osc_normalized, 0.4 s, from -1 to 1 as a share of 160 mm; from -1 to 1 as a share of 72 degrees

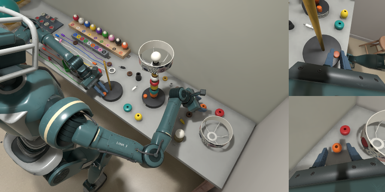R 564 -519 66, 53 -45 -71, -64 -77 1, 61. L 329 -60 46, 4 -72 -70, -100 -6 0, 19. Base. Camera -42 -616 1026, 42 32 -85, 60 -80 -1

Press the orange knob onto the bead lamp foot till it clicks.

[0.000, 0.000, 0.000, 0.000, 0.000, 0.000, -0.10, 0.000, 0.001, 0.088, 0.000, 0.000, 0.000, 1.00, 0.000, 0.000, 0.000]
